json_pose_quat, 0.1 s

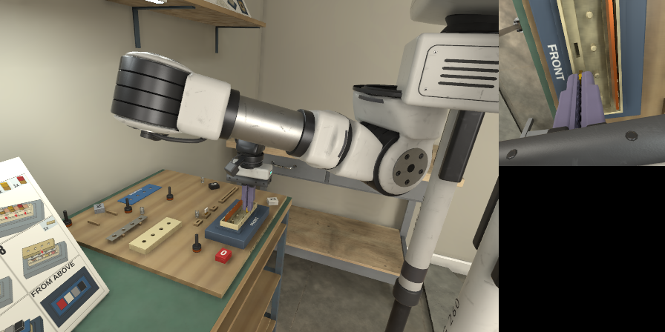R 533 -147 72, 0 0 -100, 100 8 0, 3. Base. Camera 276 495 450, 35 -87 -36, -92 -39 5
{"arm": {"position": [0.533, -0.147, 0.072], "rotation": [0.001, -0.677, -0.736, 0.000], "gripper": 0.003}, "base": [0.000, 0.000, 0.000]}

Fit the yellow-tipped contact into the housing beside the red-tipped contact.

{"arm": {"position": [0.533, -0.147, 0.071], "rotation": [0.002, -0.678, -0.735, 0.001], "gripper": 0.014}}
